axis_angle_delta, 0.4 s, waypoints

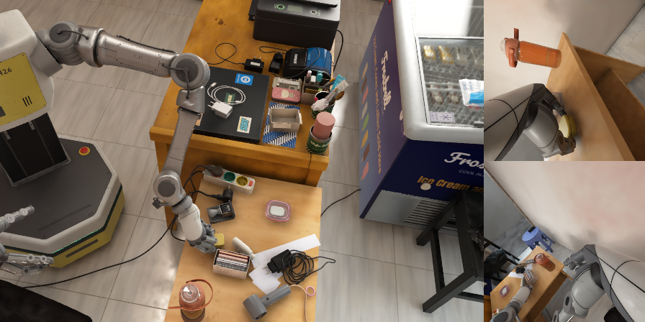R 650 -63 358, -9 81 -58, 91 -17 -38, 104, tips 9 -10 133, 25 112 135, 7 113 135, -11 113 131. L 732 341 18, 28 58 -77, -90 44 0, 27, tips 14 -21 134, 16 -80 135, 7 -47 81, -11 -43 71. Camera 1209 10 1212, -45 39 -80, 58 81 7

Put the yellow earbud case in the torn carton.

right position: 0.0 0.0 0.0; rotation: 0.67 -0.74 -0.03 0.1
left position: 0.0 0.0 0.0; gripper: 0.9; thumb: 0.0 -0.7 -0.1; index: 0.1 0.9 -0.1; middle: 0.0 0.0 -0.3; ring: 0.0 0.0 -0.2
